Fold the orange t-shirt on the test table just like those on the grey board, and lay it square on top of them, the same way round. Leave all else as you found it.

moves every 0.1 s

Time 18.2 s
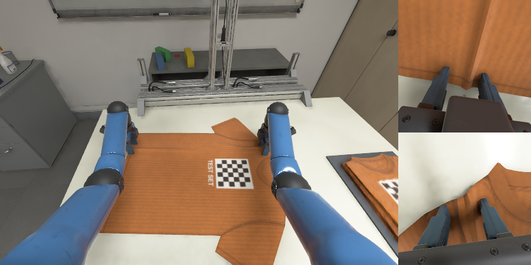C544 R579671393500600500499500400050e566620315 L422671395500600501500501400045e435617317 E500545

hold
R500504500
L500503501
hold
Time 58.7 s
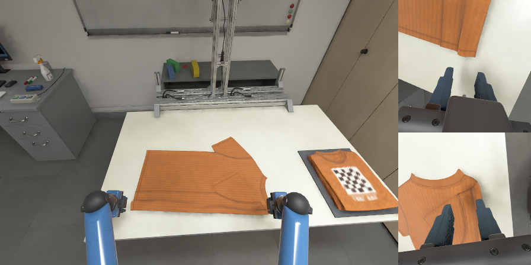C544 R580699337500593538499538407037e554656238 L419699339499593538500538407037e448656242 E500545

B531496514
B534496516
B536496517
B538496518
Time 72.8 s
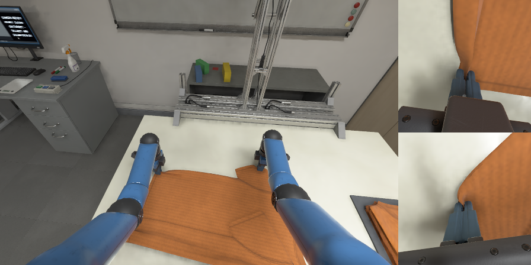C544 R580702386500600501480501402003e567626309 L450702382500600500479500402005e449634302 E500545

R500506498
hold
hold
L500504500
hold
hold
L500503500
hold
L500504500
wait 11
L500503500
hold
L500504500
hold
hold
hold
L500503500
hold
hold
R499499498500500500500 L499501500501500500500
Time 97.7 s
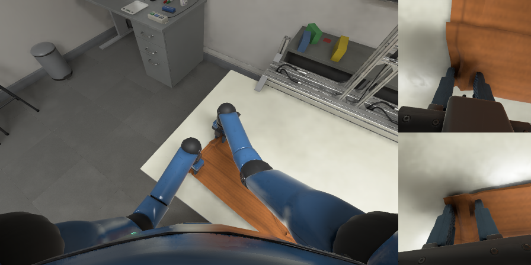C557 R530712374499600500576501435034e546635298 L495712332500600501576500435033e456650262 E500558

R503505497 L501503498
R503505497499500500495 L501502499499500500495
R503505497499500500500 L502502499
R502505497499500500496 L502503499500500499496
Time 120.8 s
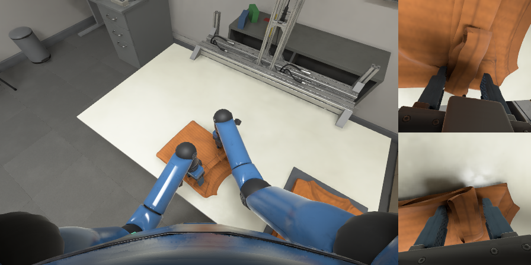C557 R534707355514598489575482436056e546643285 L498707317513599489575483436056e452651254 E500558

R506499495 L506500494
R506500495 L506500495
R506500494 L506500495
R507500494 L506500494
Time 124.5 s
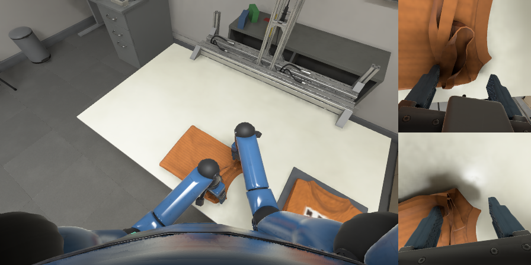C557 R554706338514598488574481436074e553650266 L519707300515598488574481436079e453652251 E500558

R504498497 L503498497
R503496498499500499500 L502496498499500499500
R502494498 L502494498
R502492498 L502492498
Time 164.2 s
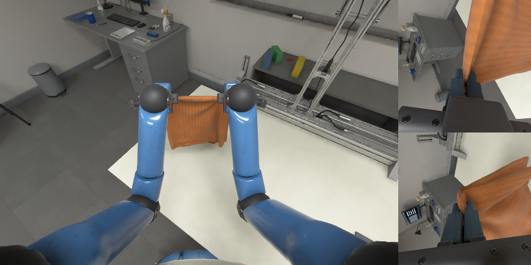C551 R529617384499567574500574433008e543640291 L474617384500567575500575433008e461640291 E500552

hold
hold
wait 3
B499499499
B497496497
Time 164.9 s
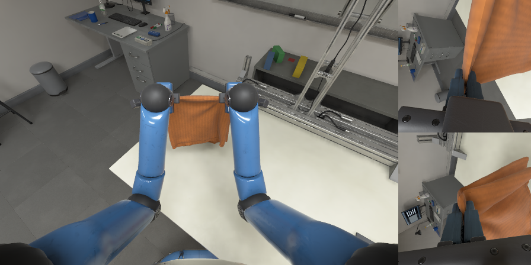C552 R530617384500567574500574433008e543639291 L475617384500567575500575433008e461640291 E500552

B495491494
B492487492
B490484489
B487481487
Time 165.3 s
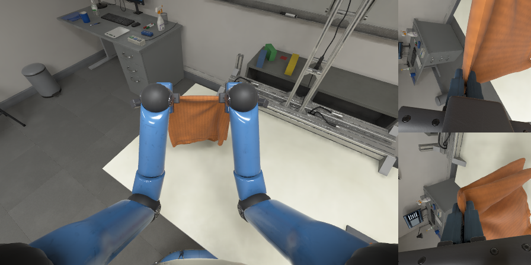C552 R529617384500567574500574433008e542639292 L475617384500567575500575433008e460640291 E500552

B485477485
B483473483
B481471481
B479469479
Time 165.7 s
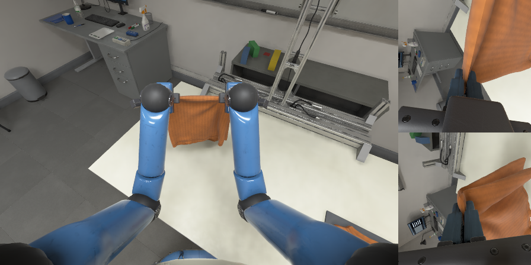C552 R530617384500567574500574433008e541639292 L475617384500567575500575433008e459640292 E500552

B477466477
B476463475
B475461474
B473459473
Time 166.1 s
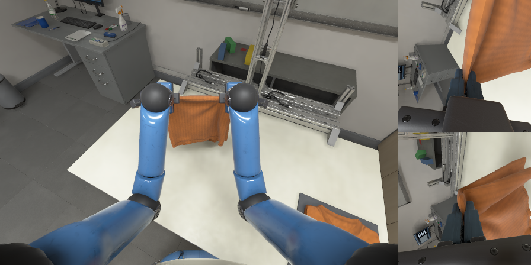C552 R529617384500567574500574433008e540640293 L475617384500567575500575433008e458640292 E500552

B471458472
B470456470
B470455470
B470454470
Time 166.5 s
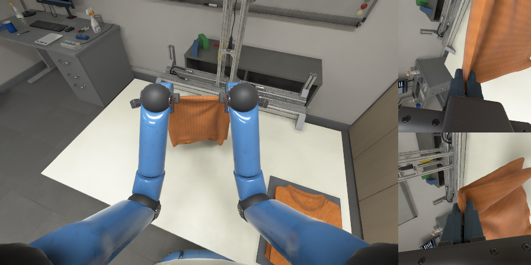C552 R529617384500567574500574433008e539640293 L475617384500567575500575433008e457640292 E500552

B470454469
B469454468
B469454469
B469454469
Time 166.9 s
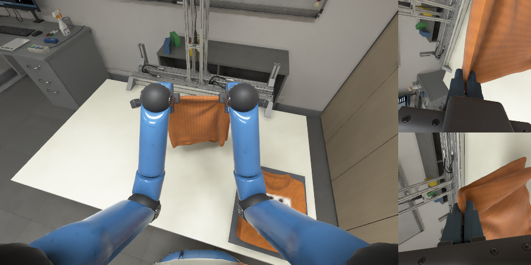C552 R529617384500567574500574433008e539640293 L475617384500567575500575433008e457640292 E500552

B470455470
B471456471
B472457472
B472459472
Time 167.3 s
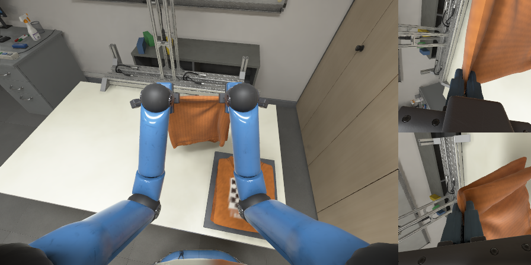C552 R529617384500567574500574433008e539640293 L475617384500567575500575433008e457640292 E500552

B474461473
B475463475
B477465477
B478467478
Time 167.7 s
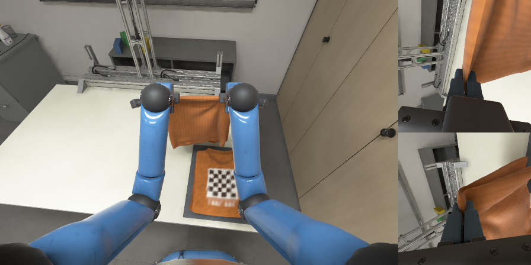C551 R529617384500567575500575433008e540640293 L475617384500566575500575434008e458640292 E500552

B481470480
B483473482
B485476484
B487480487
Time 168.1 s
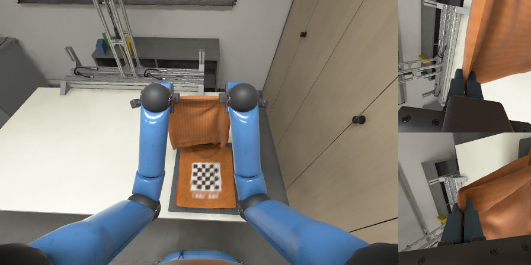C551 R529617384500567575500575433008e541640292 L475617384500566575500575434008e459640292 E500552

B489484489
B491487491
B494490494
B496494496
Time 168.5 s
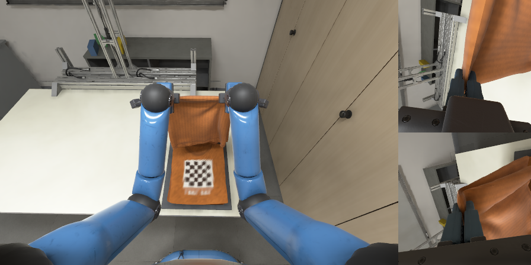C551 R529617384500567575500575433008e542640292 L475617384500566575500575434008e460640292 E500552

hold
hold
hold
hold
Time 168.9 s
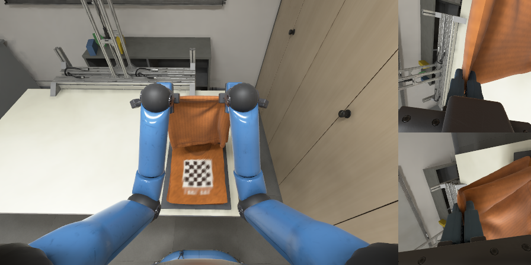C552 R530617384500567574500574433008e543640291 L475617384500567575500575433008e461640291 E500552

hold
hold
hold
hold
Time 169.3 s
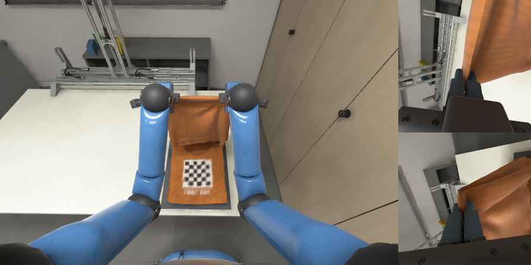C551 R529617384500567575500575433008e543640291 L475617384500566575500575434008e461640291 E500552

hold
hold
hold
hold
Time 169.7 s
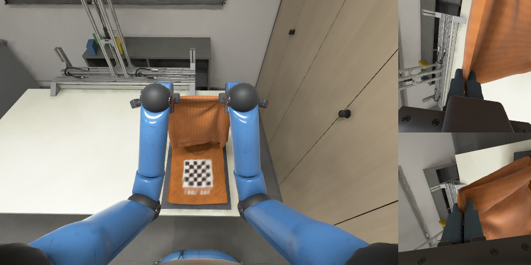C552 R529617384500567574500574433008e543640291 L475617384500567575500575433008e461640291 E500552

hold
hold
hold
hold
hold
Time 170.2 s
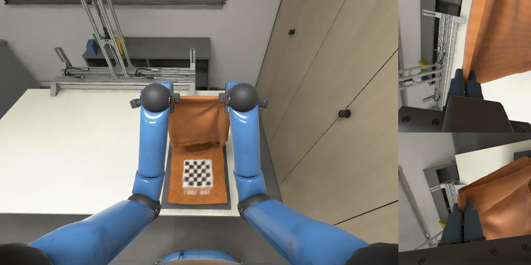C552 R529617384500567574500574433008e543640291 L475617384500567575500575433008e461640291 E500552

hold
hold
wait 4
R500500504499500500500 L500500504498500500500
R500500509497500499500 L499500509496500500500
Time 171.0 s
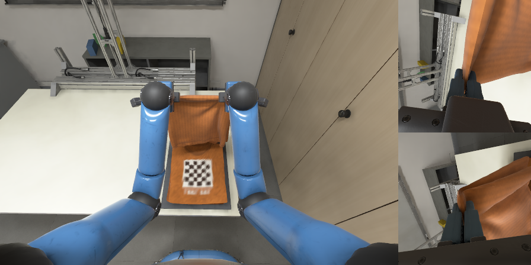C551 R529617386500568574500574432008e543639292 L475617386500568573500573432008e461639292 E500552

R499501512495500499500 L499501512496500500500
R499501514495500500500 L499501514495500500500
R499500515495500501500 L498501515494500500500
R499500515494501501500 L498500516494500500500
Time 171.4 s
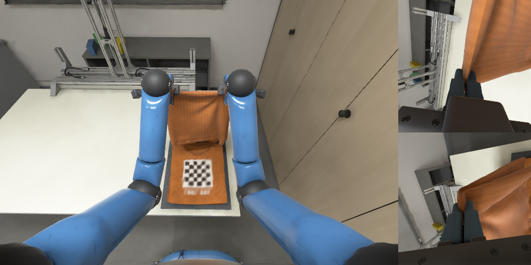C552 R529618392500574568500568426008e542634298 L474618392500574567500567426008e461634299 E500552

R500500516493501500500 L499501516494500500500
R500501517493500500500 L499501517494501500500
R499501517494500500500 L498500518493501500500
R499500518493500500500 L498500518493500500500
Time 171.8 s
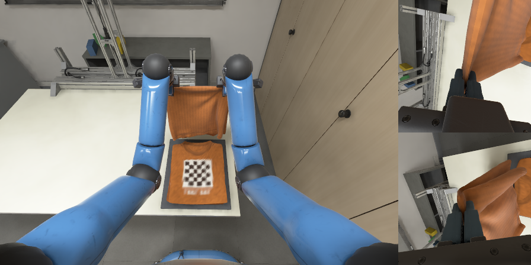C552 R528619400500580560500560420008e541627307 L474619400501581559500559419008e461627307 E500552

R499500518493501500500 L499501518493500500500
R499501518493501500500 L498501518493500500500
R499501517493500500500 L498500518493500501500
R499500517493500500500 L499500518494500501500
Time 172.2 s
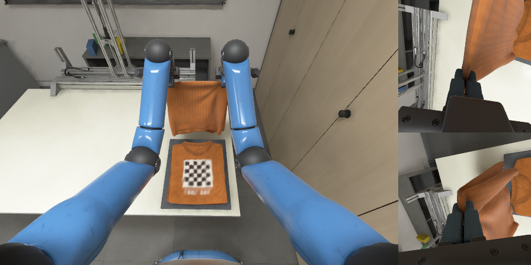C552 R528619408501587550500550413008e541618315 L473619409500587550499550413008e461618316 E500552

R499500516494500500500 L499500517494500500500
R500500515494500501500 L498500515494500500500
R500500514495500501500 L498500514495500500500
R499500513495501500500 L499500513495500500500
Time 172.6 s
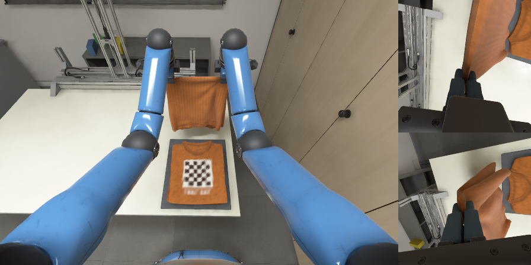C552 R528620415500591542500542409008e541608322 L473620416500591542499542409008e461608322 E500552

R499500512495501500500 L499500512495500500500
R500499510496500500500 L499500510496500500500
R500499505 L499499505
R500499501
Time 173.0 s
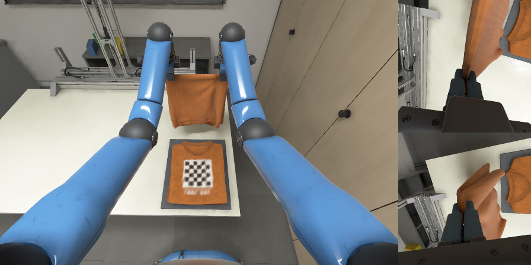C552 R528620419501593537499537407008e540600326 L472620419500593537499537407008e461600326 E500552

L500499499
hold
hold
hold
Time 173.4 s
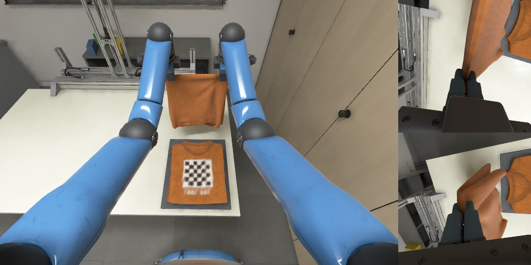C552 R528620419500593538499538407008e540600326 L472620420500593538499538407008e461600326 E500552

hold
hold
hold
hold
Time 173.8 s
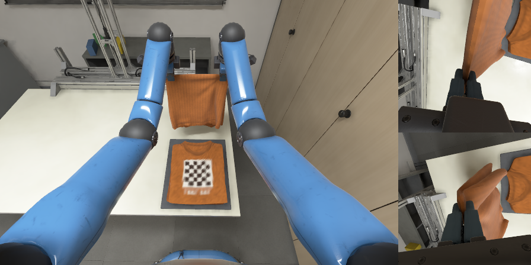C552 R528620419500593538499538407008e540600326 L472620420500593538499538407008e461600326 E500552

hold
hold
hold
hold
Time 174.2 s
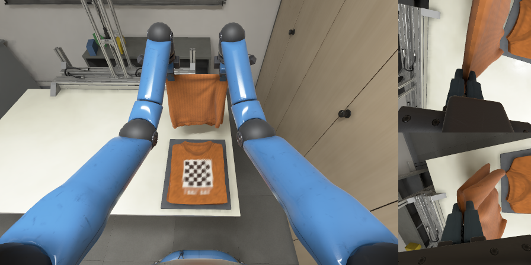C552 R528620419500593538499538407008e540600326 L472620420500593538499538407008e461600326 E500552

hold
hold
hold
hold
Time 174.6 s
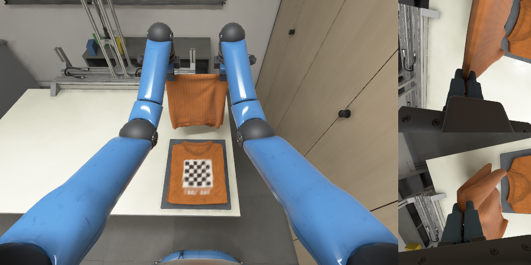C552 R528620419500593538499538407008e540600326 L472620420500593538499538407008e461600326 E500552

hold
R501504498 L500505498
R501510496 L501511497
R502513495 L501513496501501500500
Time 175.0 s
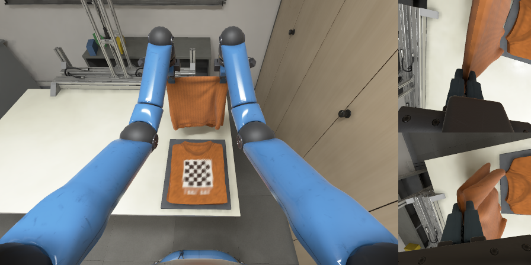C552 R528623418500593538499538407008e541602325 L473624419500593538499538407008e461602325 E500552

R502513495501500500500 L500512495
R501514494 L500514494
R500515493501500500500 L500514494501500500500
R500515492 L500515493
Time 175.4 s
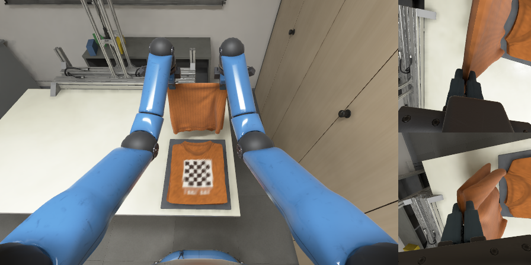C552 R528630416500592539499539408008e541608322 L473630417501592539499539408008e460608322 E500552

R500515491501500500500 L500515491501500500500
R500515490502500500500 L499516489502500500500
R500516488 L499516488
R499516487501501500500 L498516487502500501500
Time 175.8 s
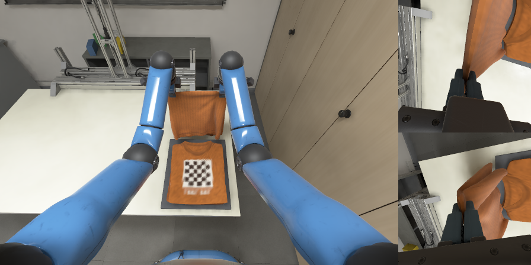C552 R528637411500591541499541409008e542616316 L473637412501591541499541409008e460616317 E500552

R499516486502501500500 L498516486
R499516485502500500500 L498516485502500500500
R498516485502500500500 L498515485
R498516484502500500500 L497516484502500500500
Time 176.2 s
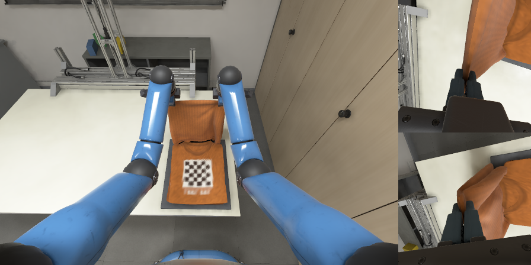C552 R527645405500590544499544410008e542625309 L472645405501590544499544410008e459625309 E500552

R498515484502500500500 L497515484502500500500
R497514484502500500500 L497515484502500500500
R497514483502500500500 L497514484503500500500
R498514482502500500500 L497513483
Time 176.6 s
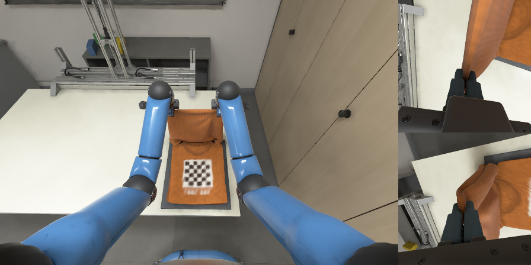C552 R526651397500588548499548412008e542633300 L471652398501588548499548412008e458634300 E500552

R498513483502500500500 L497513482502500500500
R498513484502500500500 L498513483503500500500
R499513484502500500500 L498513484
R499513484502500500500 L498513485502499501500
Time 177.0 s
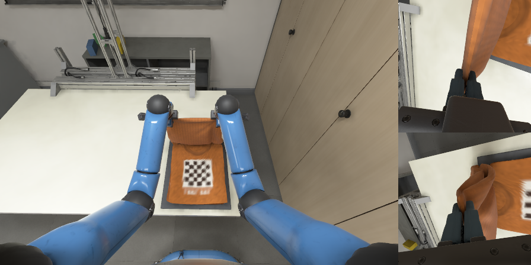C552 R525657390500586550499550414008e543639292 L470657391501586550499550414008e456640291 E500552

R500512485502500500500 L499512485
R501512485502500500500 L500512485502500500500
R501511485502501500500 L501511486
R501511486502501499500 L501511486502500500500
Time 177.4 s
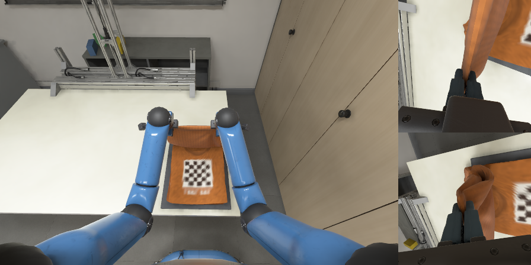C552 R525663384501585553499553415008e545644283 L470663385501585553499553415008e455645283 E500552

R501510487502500499500 L501510487502500500500
R501509488 L501510488502500500500
R502509489501500500500 L501509489
R502508490502500500500 L501508489501500500500
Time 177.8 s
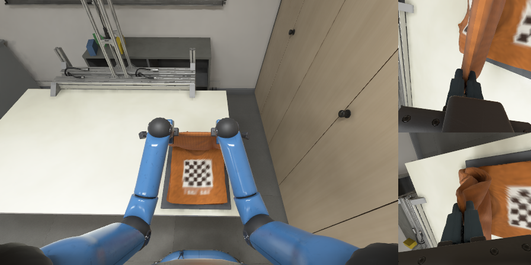C552 R526667379501583555499555417008e546647276 L470667379501583555499555417008e454648275 E500552

R502507491 L501506491
R501504494 L500504495501500500500
L500502498
hold
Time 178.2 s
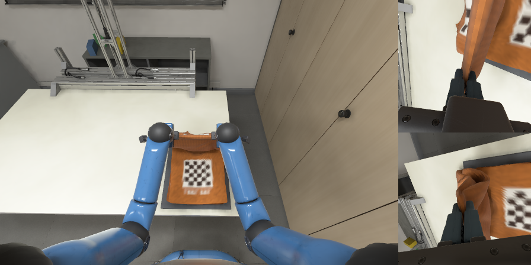C551 R526669377501583556500556417008e547649273 L471669377501583556499556417008e454649272 E500552

hold
hold
hold
L500499499
L501499499
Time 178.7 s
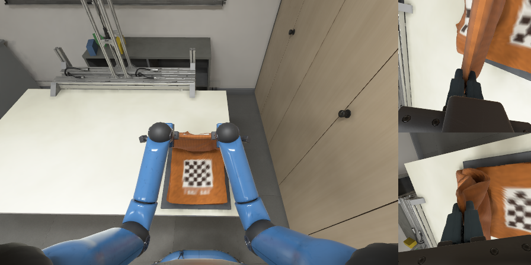C552 R526669377501583556500556417008e547649273 L471669377501583556499556417008e454649272 E500552

hold
hold
hold
hold
R501500496501500501500 L500499495501500501500
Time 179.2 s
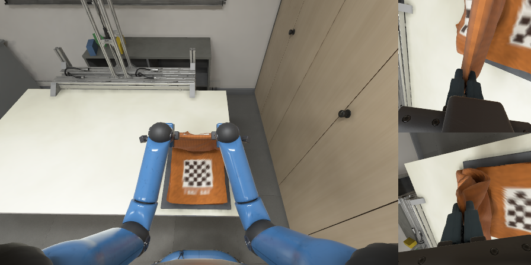C552 R526669377501583556500556417008e547649272 L471669377501583556499556417008e454649272 E500552

R501500491502500501500 L500499491
R501500488502500500500 L500500489502500500500
R501500487502500500500 L500500487502500500500
R501501487502500500500 L500500486502500500500
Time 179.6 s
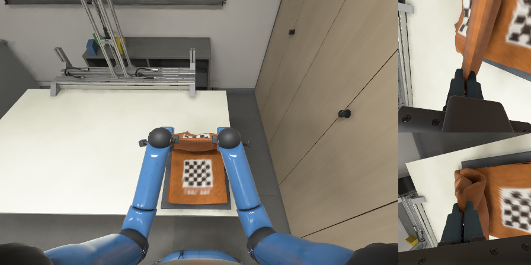C552 R526669372500582558499558418008e548650267 L471669373501581558499558419008e453651267 E500552

R500500486503500500500 L500501486503500500500
R500501485503500500500 L500502486503500500500
R501502484503500500500 L500501485502500500500
R501502484 L500502484502500500500
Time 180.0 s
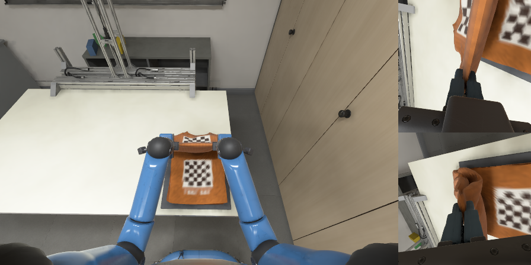C552 R526670366500579561499561421008e550652259 L471669366501579561499561421008e452652259 E500552

R501502484502501500500 L500503483503500500500
R501503485503501500500 L500503484503500500500
R500504485503500500500 L500504485502500500500
R501505485502500500500 L500505486502499500500
